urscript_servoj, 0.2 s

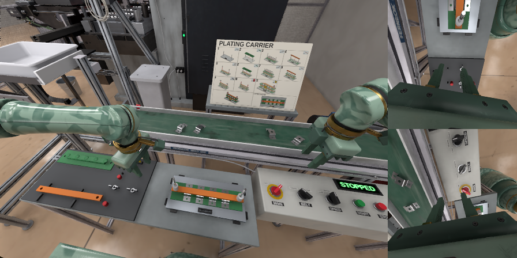R joints 89 62 -83 112 -129 112 103, 444 -303 994, 0 0 -100, -100 0 0, 41. L joints 93 58 -101 131 109 -96 2, 358 222 939, 0 -1 -100, -98 20 -1, 40. Torso joints 335. Base. Head 9 46. Camera 147 13 1372, 69 11 -72, 16 -99 0
servoj([1.5557, 1.0824, -1.4413, 1.9498, -2.2597, 1.9507, 1.7933]) # right
rq_move(160) # right
servoj([1.6316, 1.0090, -1.7561, 2.2937, 1.8968, -1.6791, 0.0391]) # left
rq_move(162) # left
set_torso([0.335])
set_base([0.000, 0.000, 0.0000])
set_head([0.1621, 0.8010])

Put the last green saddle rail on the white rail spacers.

servoj([1.5563, 1.0818, -1.4420, 1.9498, -2.2608, 1.9518, 1.7935]) # right
servoj([1.6000, 1.1887, -1.7396, 2.2403, 1.8855, -1.6615, -0.1643]) # left
set_base([0.000, 0.000, 0.0004])
